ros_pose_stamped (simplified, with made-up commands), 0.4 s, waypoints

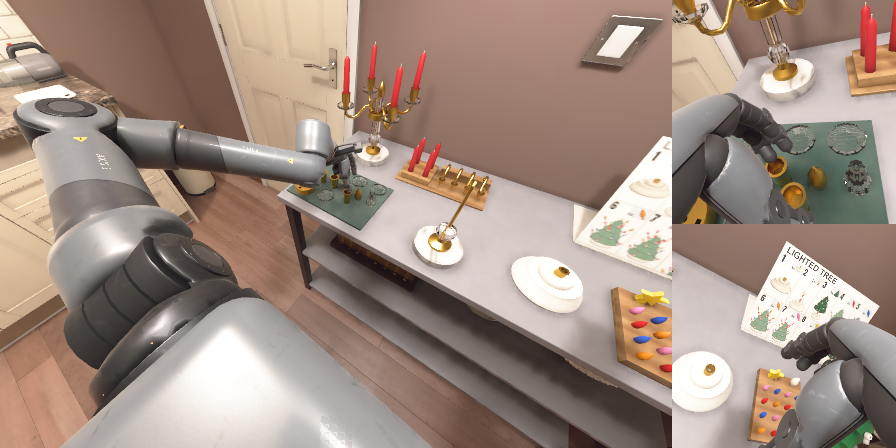R 491 -257 328, 1 1 -100, 97 -26 0, 96, tips 17 -13 122, 29 106 123, 6 107 125, -18 107 121. L 557 341 113, 16 -27 -95, -86 -51 0, 57, tips 17 -10 124, 27 -83 125, 6 -84 124, -13 -40 67. Base. Head 38 50. Camera 111 47 540, 51 39 -77, 61 -79 0
right_pose: {position: {x: 0.4908, y: -0.2570, z: 0.3284}, orientation: {x: -0.794, y: -0.608, z: -0.005, w: 0.002}}
right_gripper: {position: 0.0960}
right_thumb: {thumb_x: 0.0169, thumb_y: -0.0127, thumb_z: 0.1219}
right_index: {index_x: 0.0291, index_y: 0.1060, index_z: 0.1235}
right_middle: {middle_x: 0.0056, middle_y: 0.1070, middle_z: 0.1246}
right_ring: {ring_x: -0.0180, ring_y: 0.1068, ring_z: 0.1211}
left_pose: {position: {x: 0.5574, y: 0.3413, z: 0.1131}, orientation: {x: 0.857, y: -0.489, z: 0.140, w: 0.079}}
left_gripper: {position: 0.0573}
left_thumb: {thumb_x: 0.0170, thumb_y: -0.0096, thumb_z: 0.1236}
left_index: {index_x: 0.0269, index_y: -0.0833, index_z: 0.1246}
left_middle: {middle_x: 0.0056, middle_y: -0.0835, middle_z: 0.1241}
left_ring: {ring_x: -0.0131, ring_y: -0.0403, ring_z: 0.0666}
base: {forward: 0.0000, left: 0.0000, turn_left: 0.000}
head: {pan: 0.659, tilt: 0.873}

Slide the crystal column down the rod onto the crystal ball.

right_pose: {position: {x: 0.4910, y: -0.2571, z: 0.3282}, orientation: {x: -0.794, y: -0.608, z: -0.005, w: 0.001}}
left_pose: {position: {x: 0.5507, y: 0.4872, z: 0.1153}, orientation: {x: 0.890, y: -0.424, z: 0.151, w: 0.071}}
left_gripper: {position: 0.0574}
left_thumb: {thumb_x: 0.0168, thumb_y: -0.0091, thumb_z: 0.1236}
left_index: {index_x: 0.0271, index_y: -0.0827, index_z: 0.1245}
left_middle: {middle_x: 0.0056, middle_y: -0.0837, middle_z: 0.1241}
left_ring: {ring_x: -0.0133, ring_y: -0.0399, ring_z: 0.0660}
